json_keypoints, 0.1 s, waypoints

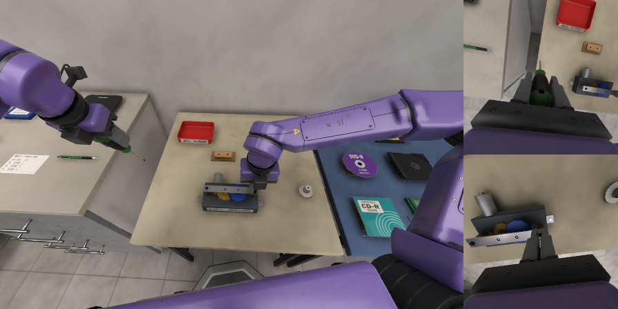R 355 -116 99, 0 0 -100, -16 -99 0, 8. L 460 235 254, 30 -7 -95, -20 -98 0, 35. Base. Head -8 52. Camera 125 -11 575, 61 -9 -79, -15 -99 0
{"right": {"points": [355.6, -115.6, 218.6, 357.5, -101.6, 98.6, 353.0, -129.4, 98.6]}, "left": {"points": [423.3, 242.6, 368.0, 454.4, 207.6, 254.1, 465.4, 261.9, 253.8]}, "base": [0.0, 0.0, 0.000], "head": [-0.146, 0.908]}

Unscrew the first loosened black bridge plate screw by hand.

{"right": {"points": [355.5, -115.6, 218.1, 348.8, -103.8, 98.1, 361.5, -127.9, 98.1]}, "left": {"points": [423.2, 241.5, 368.3, 455.5, 211.6, 254.4, 464.1, 256.2, 254.2]}, "base": [0.3, 0.0, -0.001], "head": [-0.143, 0.907]}
